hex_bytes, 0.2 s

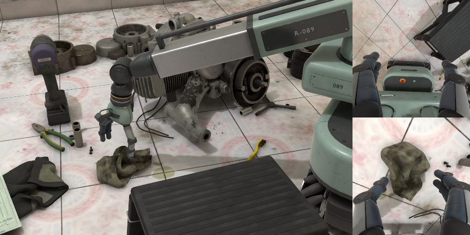R -197 808 1103, -15 99 -3, -71 -9 70, 97, tips 0 -59 147, 12 56 148, -12 56 148. L 338 370 526, 0 100 0, -85 0 53, 126, tips 0 75 145, 12 -74 147, -12 -74 147. Camera 895, -2 54 84, 100 3 0

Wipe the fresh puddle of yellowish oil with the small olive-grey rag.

7A77ED7BF81C9A281D08F80082E8058008377FD8008417FC800800800800800800000800800800800800800800800800
